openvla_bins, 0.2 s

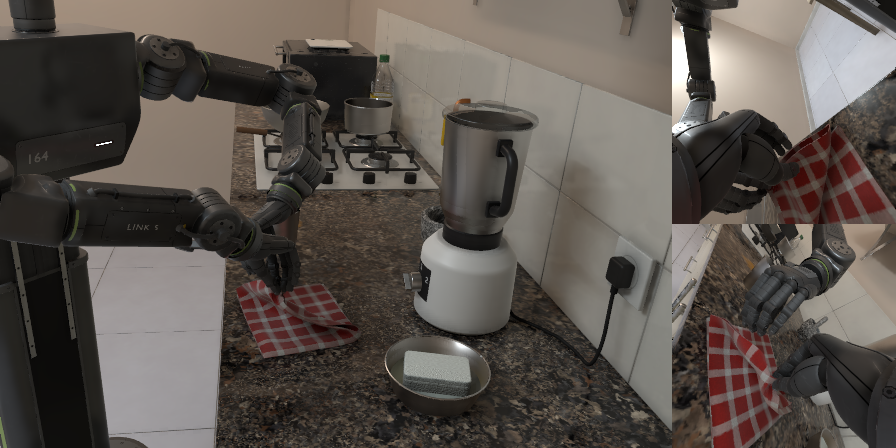R -94 100 974, 26 87 41, 45 -49 75, 0, tips 12 34 105, 18 44 106, 4 40 105, -11 38 102, -23 40 91. L -133 76 1051, 10 99 -12, 83 -2 55, 18, tips 13 -24 104, 18 -55 105, 4 -55 105, -10 -55 102, -24 -57 92. Camera 569, 5 -92 -40

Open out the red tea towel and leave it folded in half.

128 128 128 128 128 128 1 128 128 128 128 128 128 128 128 128 128 128 128 128 128 128 128 128 128 128 128 128 59 128 128 128 128 128 128 128 128 128 128 128 128 128 128 128
